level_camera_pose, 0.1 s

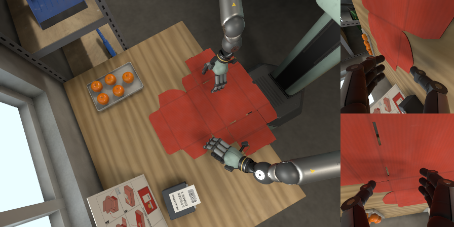R 108 882 421, -29 93 -24, 47 -9 -88, 99, tips 0 -59 145, 23 57 147, 0 57 147, -23 57 147. L 94 869 78, -71 58 41, 31 77 -56, 57, tips 0 39 145, 23 -36 147, 0 -36 147, -23 -36 147. Base. Camera 1716, -10 96 28, 99 11 0
R527720355471593476547491412099t500500500i500500500m500500500r500500500 L523717270429558541531577444057t500500500i500500500m500500500r500500500 B500500500

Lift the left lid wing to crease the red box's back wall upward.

R540721362473594481546495412099t500499500 L522718263424541550522589459051t500492498i500504499m500504499r500504499
